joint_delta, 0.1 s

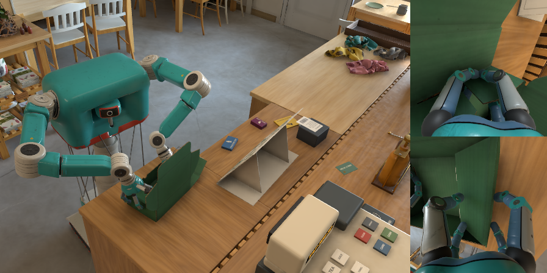R joints 84 51 -82 97 -84 62 3, 497 -127 858, 7 29 -95, -51 -81 -28, 71, tips 0 -42 123, 43 0 123, 0 43 123, -43 0 123. L joints 103 27 -111 106 -127 70 170, 504 82 816, 62 12 -77, 42 79 46, 2, tips 0 8 123, 7 0 122, 0 -7 122, -7 0 123. Torso joints 373. Base. Camera 1348 -644 1973, -55 55 -63, 68 73 5

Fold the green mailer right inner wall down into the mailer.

R497496492498486499502484t500509498i486500498m500486498r516500497 L492487488496477511517498t500487492i483500489m500518489r519500488 B500500500
